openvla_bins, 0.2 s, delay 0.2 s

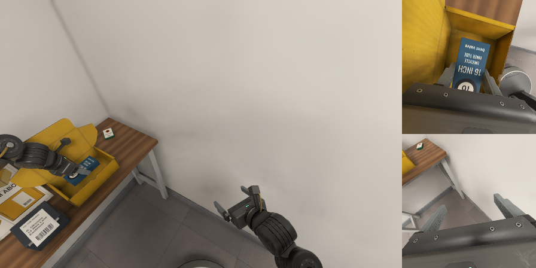R 109 231 616, -38 -10 92, 88 -35 33, 110. L -531 158 753, 17 41 90, 88 35 -33, 57. Base. Head 0 47. Camera 736, 0 -68 -73

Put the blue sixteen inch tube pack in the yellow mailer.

128 128 128 128 128 128 255 128 136 136 128 128 128 128 128 128 128 128 128
